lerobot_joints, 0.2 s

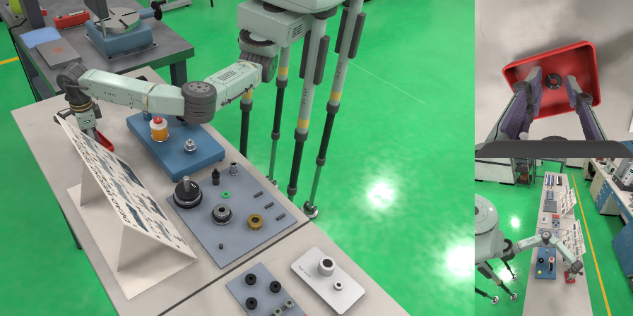R joints -17 100 89 83 80 92 -44, 753 -242 15, 0 0 -100, 38 93 0, 33. Torso joints 617. Base. Camera 1191 740 908, -55 -46 -70, -66 75 2
{"j1.pos": -17.4, "j2.pos": 100.0, "j3.pos": 89.0, "j4.pos": 83.0, "j5.pos": 80.1, "j6.pos": 92.2, "j7.pos": -43.9, "grip.pos": 28, "t1.pos": 616.8, "forward.pos": 0.0, "left.pos": 0.0, "turn_left.pos": 0.0}

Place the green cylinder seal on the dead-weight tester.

{"j1.pos": -17.3, "j2.pos": 102.0, "j3.pos": 87.5, "j4.pos": 82.1, "j5.pos": 78.4, "j6.pos": 94.1, "j7.pos": -43.5, "grip.pos": 30, "t1.pos": 616.8, "forward.pos": -0.2, "left.pos": -0.1, "turn_left.pos": 0.0}
